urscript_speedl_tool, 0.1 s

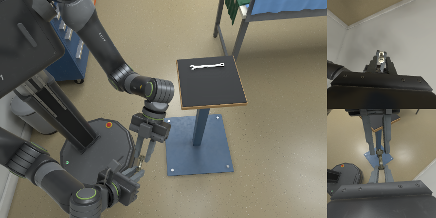R -117 667 174, 42 71 56, 86 -11 -50, 16. L -98 631 214, -30 69 -66, 91 -2 -42, 25. Camera 824, -5 86 51, 100 5 0

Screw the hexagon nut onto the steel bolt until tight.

speedl(in_tool([0.000, 0.000, 0.000, 0.00, 0.00, 0.00]), a=5) # right
rq_move(254) # right
speedl(in_tool([-0.003, 0.008, 0.000, 0.02, 0.02, -0.43]), a=5) # left
rq_move(255) # left
